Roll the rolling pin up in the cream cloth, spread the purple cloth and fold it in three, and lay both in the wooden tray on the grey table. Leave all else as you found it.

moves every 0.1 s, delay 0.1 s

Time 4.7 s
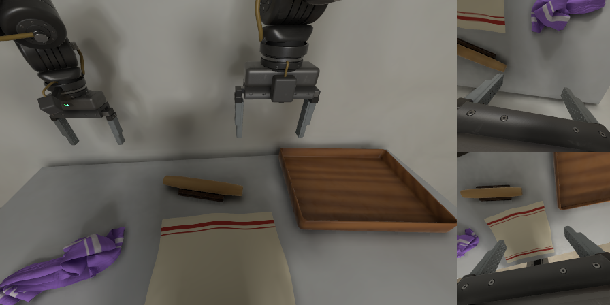C539 R521554329500600500600500501110e562469272 L415574350500600500400500499110e391497292 E499539

hold
R500498500 L500498500
R500494500e500494500 L500493500e500494500
R500487500e500486500 L500487500e500487500
R500480499e500480500 L501481499e500480500
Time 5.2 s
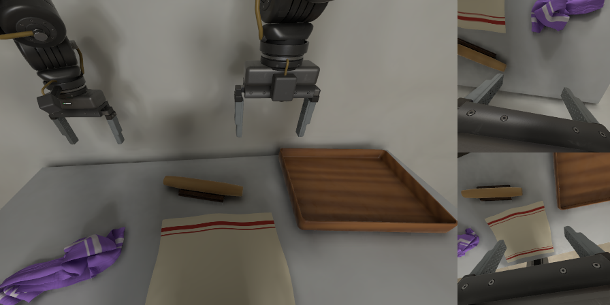C539 R521553329500600500600500501110e562470272 L415573350500600500400500499110e391497292 E499539

R500476499e500478499 L500476499e501478499
R500473500e500478498 L500473500e502476499
R501475500e500478499 L500475500e501477499
R501478500e500478500 L500478500e500478500
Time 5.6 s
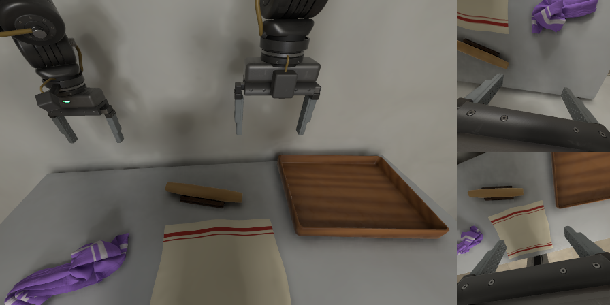C539 R521552329500600500600500501110e562470271 L415572350500600500400500499110e392497292 E499539

R500480500e500479500 L500479500e499479500
R500479500e500479500 L500478500e500479500
R500479500e500479500 L500479500e500479500
R500478500e500478500 L500479500e500479500
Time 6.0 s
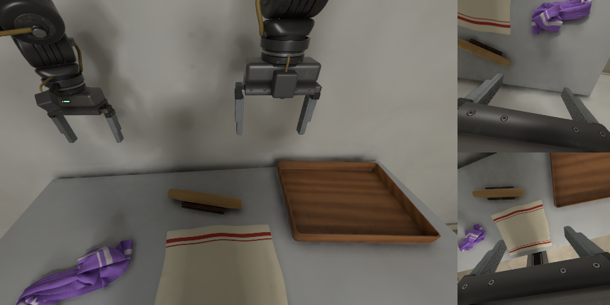C539 R521552329500600500600500501110e562470271 L415572350500600500400500499110e392497291 E499539

R500479500e500478500 L501479500e500479500
R500479499e500479500 L501479500e500479500
R500479500e500479500 L500479500e500479500
R500478500e500479500 L500478500e500479500
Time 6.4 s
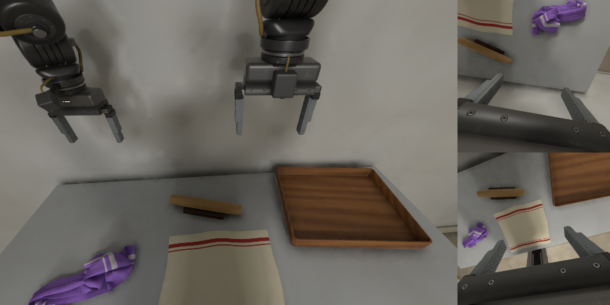C539 R521552329500600500600500501110e562470271 L415572350500600500400500499110e392497292 E499539

R500480500e500479500 L500479500e500479500
R500481500e501479501 L500481500e499479500
R501486500e501480503 L500486500e497482501
R500492500e501487502 L500492500e497489501
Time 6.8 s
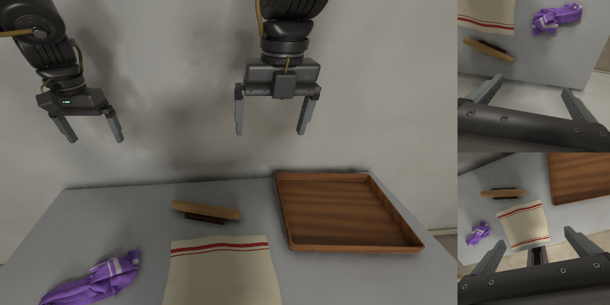C539 R521553329500600500600500501110e562470271 L415573350500600500400500499110e392497292 E499539

R500498500
hold
hold
hold
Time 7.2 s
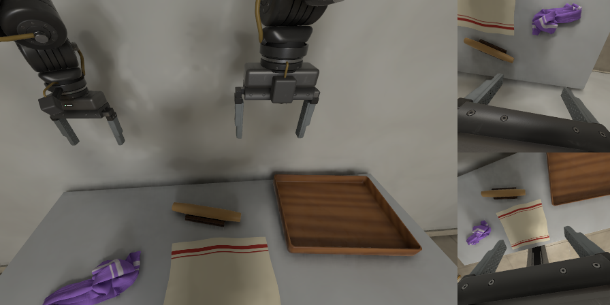C539 R521554329500600500600500501110e562469272 L415574350500600500400500499110e391497292 E499539

hold
B496500500
B483500500
L500499498 B467500500
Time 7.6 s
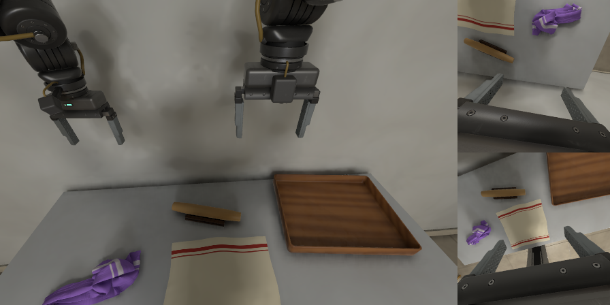C539 R521554329500600500600500501110e562469272 L415574350500600500400500499110e391497292 E499539

B456500500
B455500500
B461500500
B477500500
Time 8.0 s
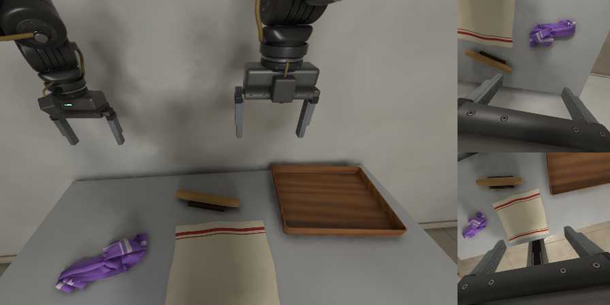C539 R521553329500600500600500501110e562470276 L415573350500600500400500499110e391497296 E499539

hold
hold
hold
hold
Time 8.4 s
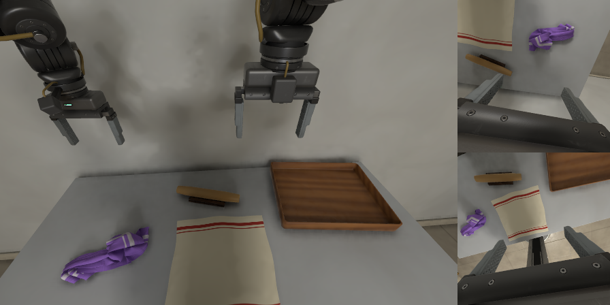C539 R521554329500600500600500501110e562469270 L415574349500600500400500499110e391497290 E499539

hold
hold
hold
hold
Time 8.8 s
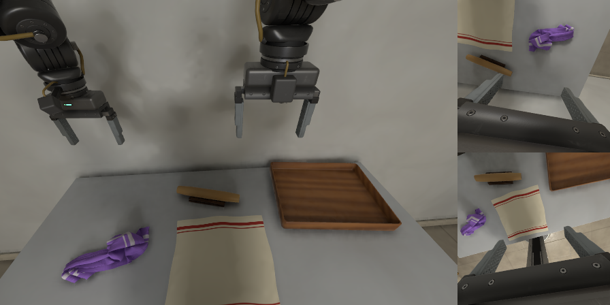C539 R521553329500600500600500501110e562470274 L415573350500600500400500499110e391497294 E499539

hold
hold
E500502
E501517
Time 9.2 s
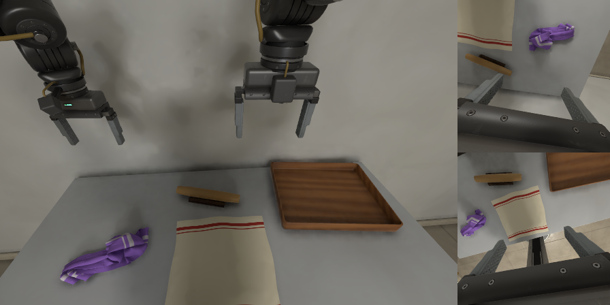C539 R521554329500600500600500501110e562469272 L415574350500600500400500499110e391497292 E499539

E501541
E502559
E502557
E501539
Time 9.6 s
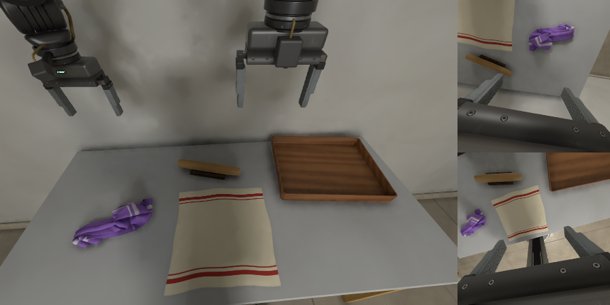C550 R522550331500600500600500500110e562466273 L416570352500600500400500500110e392493294 E500550

hold
hold
hold
hold
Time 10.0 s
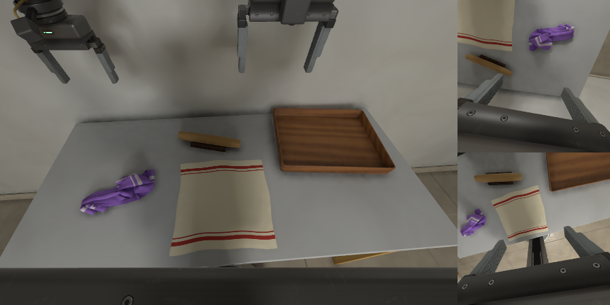C554 R522549332500600500600500500110e562464274 L416569353500600500400500500110e392492296 E500554

hold
hold
R500500500500521500500e512506513 L510512504500508500460
R500500499500543500500e523513528 L520524509500516500460
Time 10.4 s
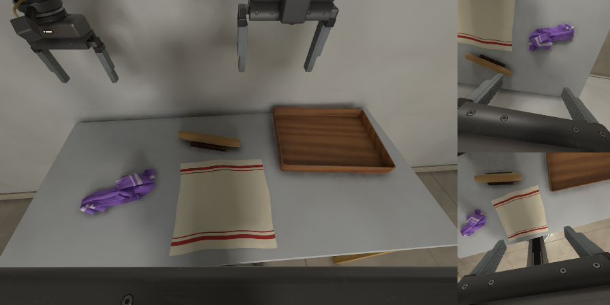C554 R522549332500600500600500498110e563464274 L417569353500600500400500501110e392492296 E500554

R501500501500553500500e524516531 L527531513500520500460
R502501503500554500500 L527531515500521500500
R501501501500553500500 L525531512500520500500e511519522
R499499498500553500500 L523530510501520500500e511521522
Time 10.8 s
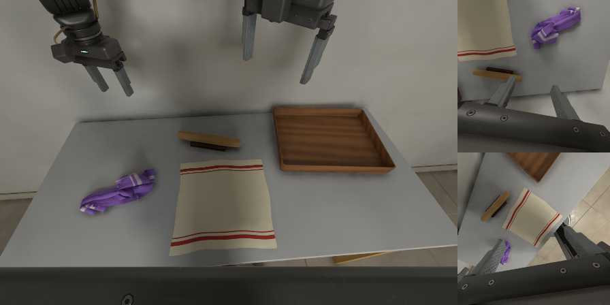C554 R522549332500600500571500430110e570470284 L427582358500600499404500529066e396496303 E500554

R498499497500553500500 L524530510501520499500e513522522
R500500499500553500500 L525529511500520499500e514524522
R502500501500553500500 L525530512500520500500
R502500501499554500500 L526531513500520500500
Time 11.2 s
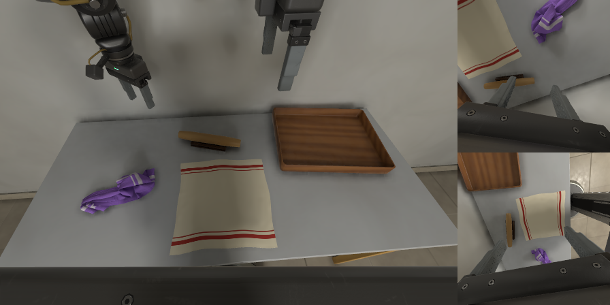C554 R522549332500600500501500400110e573472289 L438594363500600500417500556066e403506313 E500554

R500500500499553500500e501505507 L525530512501520500500
R499500499500553499500 L524529511501520500500e520524518
R499500498500553499500 L523529510500520500500
R499500499500554500500e501501502 L524530511500520500500
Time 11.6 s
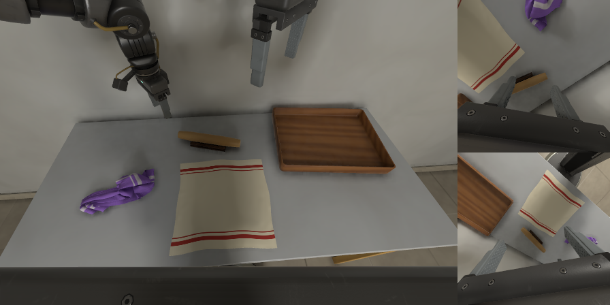C554 R522549332500600500431500427110e574475292 L448607368500600500437500577066e411514321 E500554

R500500501500553500500 L525530512500520500500
R501500500500552500500e499499498 L526530512501519500500e523526513
R501500500500553500500 L525530511501519500500e524528512
R500499499500553500500e500498498 L524530511500520500500
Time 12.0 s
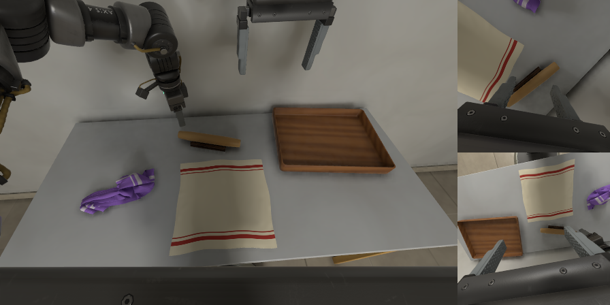C554 R522549332500600499400500496110e574476293 L458620373500600500462500592066e422524327 E500554

R499500500500554500500 L524530512500520500500e529527508
R500500499500553500500e500501500 L525530511501520499500e528530507
R501500500500554500500e499499499 L525530512501520500500e530532505
R500499500500553500500e499498499 L525529512500520500500e534532503
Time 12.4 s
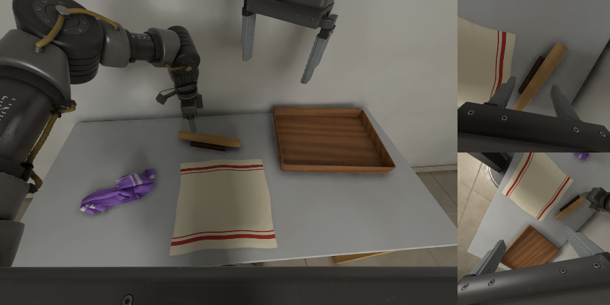C554 R522549332500600500426500568110e575476294 L469633378500600500491500600066e434536330 E500554

R500500499500553500500e499499499 L525530511500520500500e538535500
R500500499500550500500e499500500 L523529511501519500500e538535497
R500500500500532500500 L515518507501512500500e524523496
hold
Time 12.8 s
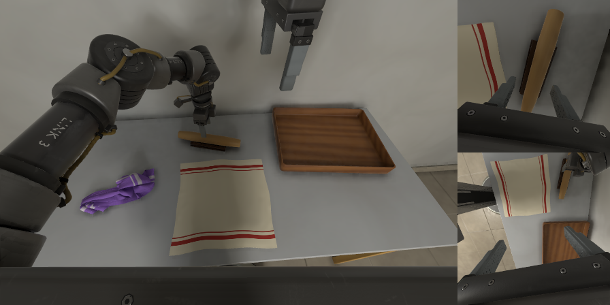C554 R522549332500600500490500599110e575475293 L478645383500600500518500598066e450551331 E500554

R499500499500502500500
R499499499
hold
hold
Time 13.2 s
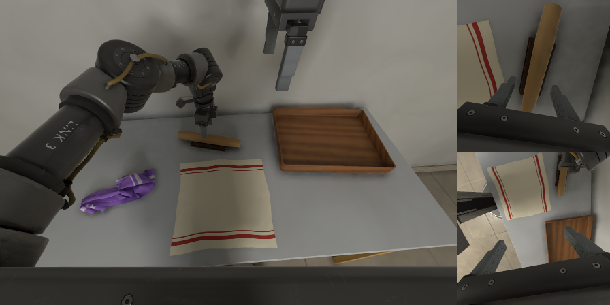C554 R522549332500600500495500600110e575476293 L479645383500600500519500598066e452553330 E500554

hold
R501500500
hold
hold
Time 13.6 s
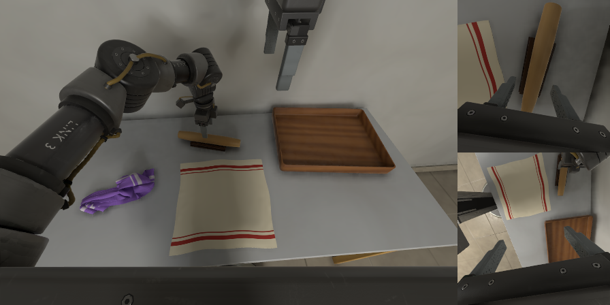C554 R522549332500600500494500600110e575476293 L479645383500600500519500598066e452553330 E500554

hold
hold
L500512501500500500496
L500523502e511525497
L500529502
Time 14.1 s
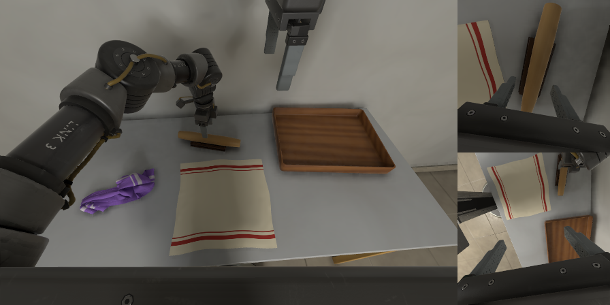C554 R522549332500600500494500600110e575476293 L479647383500600500519500598064e452554330 E500554

L500526502
L500525501
L500522501
L500514500
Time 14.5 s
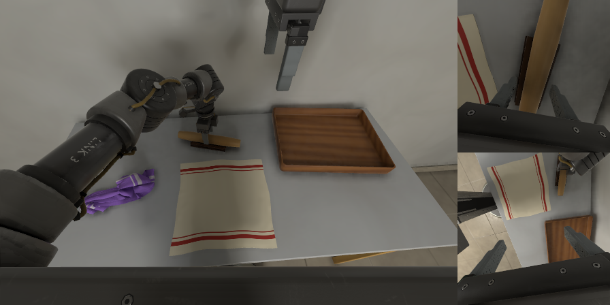C554 R522549332500600500494500600110e575476293 L479658384500600500519500598062e458566328 E500554

hold
hold
hold
L500499500500500500460
L500499500500500500460
